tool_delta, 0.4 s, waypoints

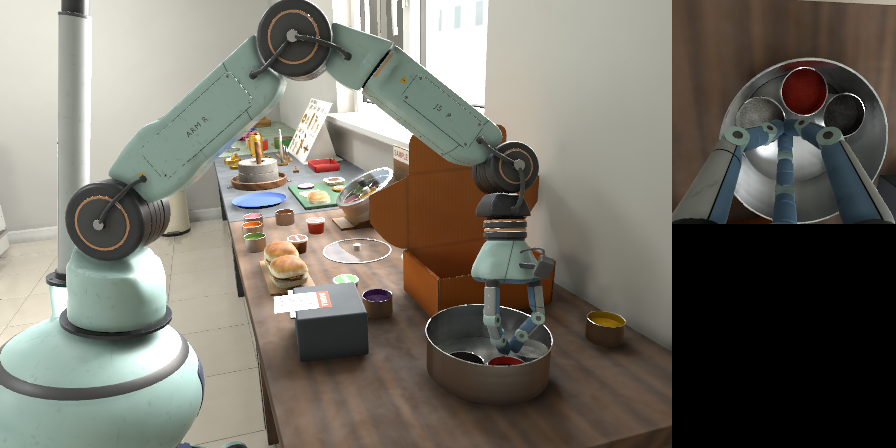R 226 399 649, -4 94 -33, -96 5 27, 0, tips 0 -8 146, 7 3 146, -5 4 145. Base. Camera 444, -2 30 95, 100 5 0

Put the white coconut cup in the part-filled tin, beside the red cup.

R501500503500500500501t500499500i501500500m499501500 B499500500
